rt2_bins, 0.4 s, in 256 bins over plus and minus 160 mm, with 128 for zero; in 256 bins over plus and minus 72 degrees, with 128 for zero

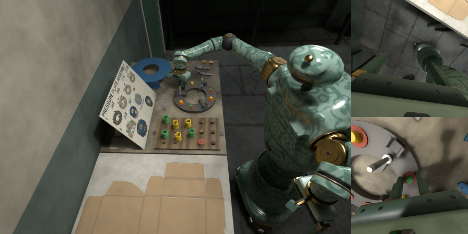R 524 -487 25, 0 0 -100, 68 -74 0, 35. L 284 378 221, 0 0 -100, 0 -100 0, 110. Base. Camera 633 543 925, -3 -66 -75, -99 14 -8

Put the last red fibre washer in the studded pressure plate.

0 128 128 126 128 128 128 149 128 128 128 128 128 128 0 128 128 128
